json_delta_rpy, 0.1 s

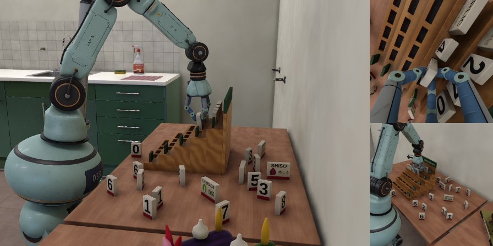R 409 208 1001, 6 9 -99, 100 1 7, 17, tips 0 -21 147, 12 8 145, -12 8 146. Base. Camera 613 -1229 1333, -18 96 -24, 98 18 0

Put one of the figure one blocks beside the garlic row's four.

{"arm": {"position": {"x": 1.1, "y": 1.6, "z": -2.5}, "rotation": {"roll": -1.5, "pitch": 1.2, "yaw": -0.3}, "grip": 0.02}}
